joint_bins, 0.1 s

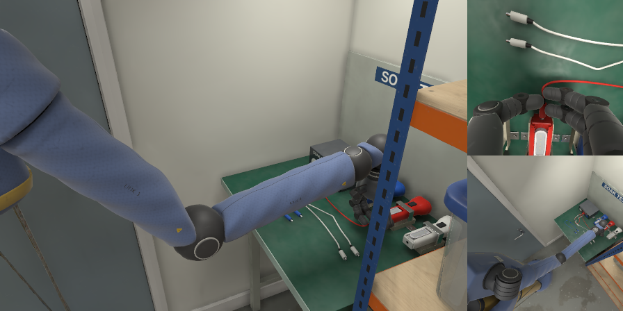R joints 26 15 28 72 -3 -98 -84, 795 -674 32, 5 -3 -100, 57 82 0, 0, tips 0 -14 159, 15 6 160, -15 11 160. Torso joints 918. Base. Camera -77 -792 748, 71 49 -50, 54 -84 -5

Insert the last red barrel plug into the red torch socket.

129 128 128 127 128 128 128 0 128 128 128 128 128 128 128 128 128 128 128 128 128
